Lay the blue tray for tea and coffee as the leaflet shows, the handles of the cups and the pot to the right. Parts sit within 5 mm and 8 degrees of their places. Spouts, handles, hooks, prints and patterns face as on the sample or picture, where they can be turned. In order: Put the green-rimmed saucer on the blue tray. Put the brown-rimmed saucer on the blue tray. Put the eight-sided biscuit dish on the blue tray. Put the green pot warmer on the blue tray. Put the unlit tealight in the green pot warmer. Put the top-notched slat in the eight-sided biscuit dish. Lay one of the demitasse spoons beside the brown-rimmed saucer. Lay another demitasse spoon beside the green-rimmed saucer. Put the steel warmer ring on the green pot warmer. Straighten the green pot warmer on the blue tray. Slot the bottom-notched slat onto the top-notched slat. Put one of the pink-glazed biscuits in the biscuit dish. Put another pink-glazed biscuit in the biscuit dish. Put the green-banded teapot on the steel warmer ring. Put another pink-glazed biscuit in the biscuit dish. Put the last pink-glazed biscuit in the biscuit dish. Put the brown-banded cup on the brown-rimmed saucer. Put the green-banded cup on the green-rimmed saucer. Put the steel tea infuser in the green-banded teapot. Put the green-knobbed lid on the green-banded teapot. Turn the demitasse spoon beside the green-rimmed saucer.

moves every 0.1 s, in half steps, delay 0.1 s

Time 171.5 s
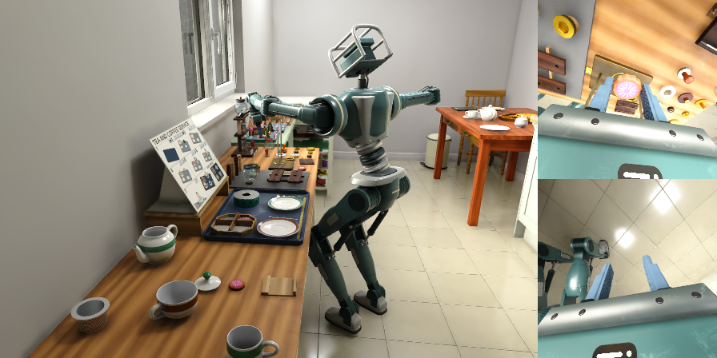C519 R648636814501600499569500573049e713569780 L486623796518598501499500600045e499570725

B494508500
B494508500
B494507500
B494506500
B495506500
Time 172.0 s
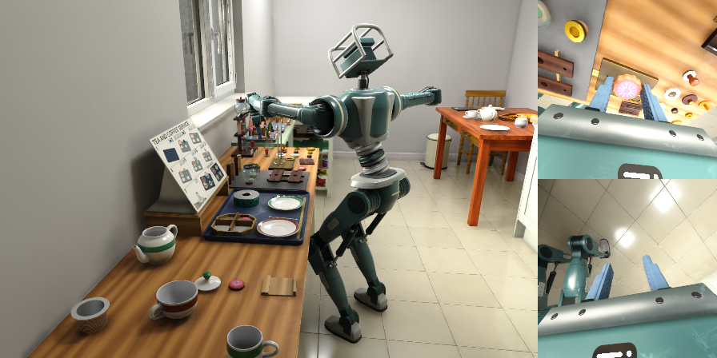C519 R647636808501600499569500573049e712569775 L485623790518598501499500600045e498570719

B496505500
B497504500
B498502500
hold
B500501500
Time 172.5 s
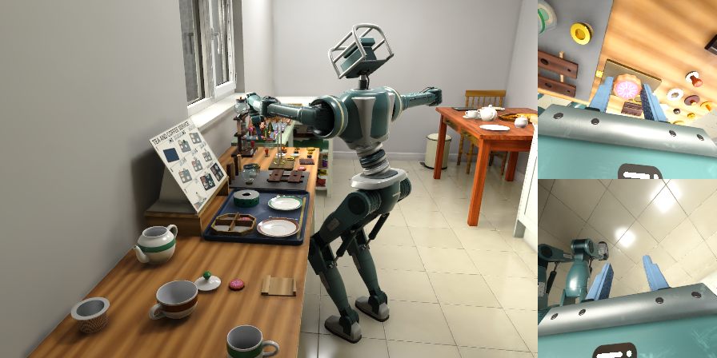C519 R646636805501600499569500573049e711569772 L485623788518598501499500600045e498570716

B499502500
B498502500
B497503500
B496505500
B495506500
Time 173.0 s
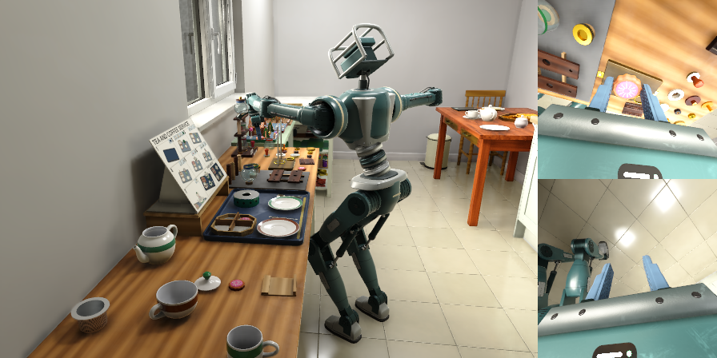C519 R646636804501600499569500573049e711569771 L485623786518598501499500600045e498570715

B494507500
B494507500
B494508500
B493508500
B493508500
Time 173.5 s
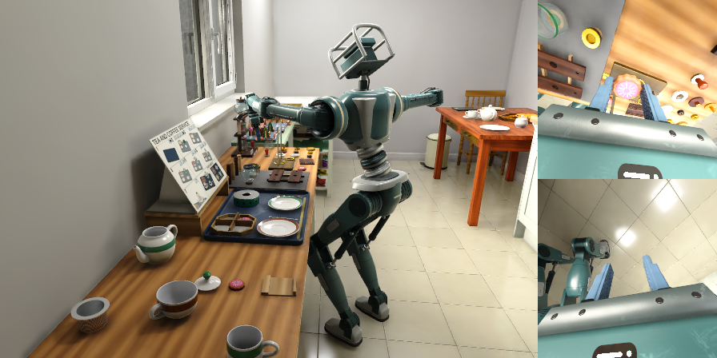C519 R645636799501600499569500573049e710569766 L484623781518598501499500600045e497570710

B494507500
B494507500
B494507500
B495506500
B496505500
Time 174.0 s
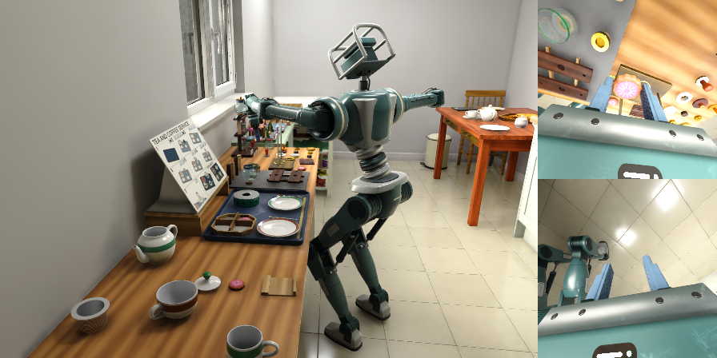C519 R645636794501600499569500573049e710569761 L483623776518598501499500600045e496570705

B497503500
B498502500
hold
B500501500
B499502500
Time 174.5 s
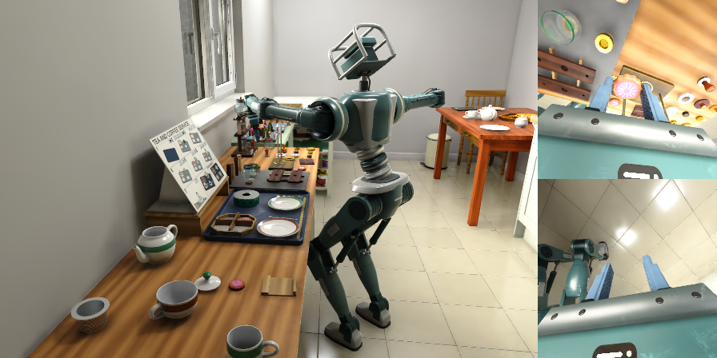C519 R644636792501600499569500573049e709569758 L483623774518598501499500600045e496570703

B498503500
B497504500
B496505500
B495506500
B494506500
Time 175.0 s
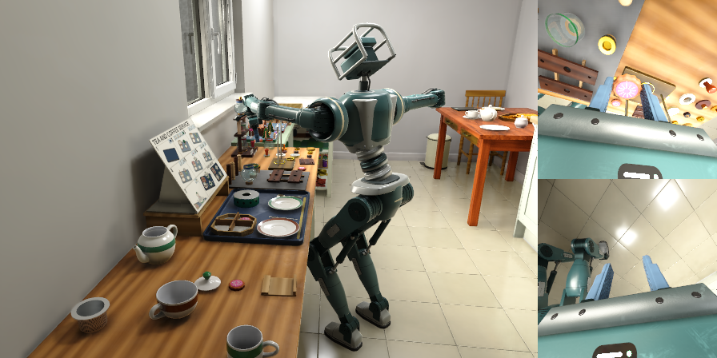C519 R644636790501600499569500573049e709569756 L483623772518598501499500600045e496570701

B494507500
B493508500
B493508500
B493508500
B494507500
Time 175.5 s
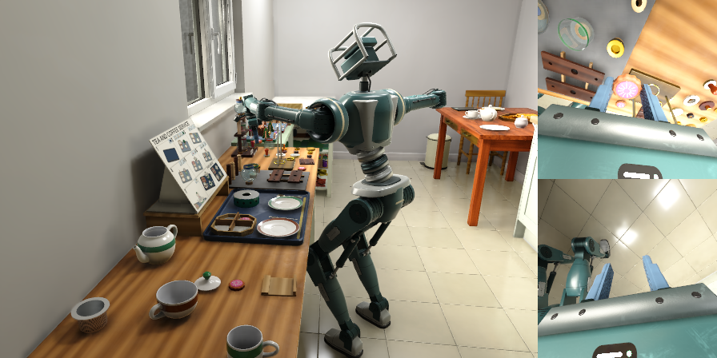C519 R643636784501600499569500573049e708569751 L482623767518598501499500600045e495570696

B494507500
B495506500
B495506500
B496505500
B497504500
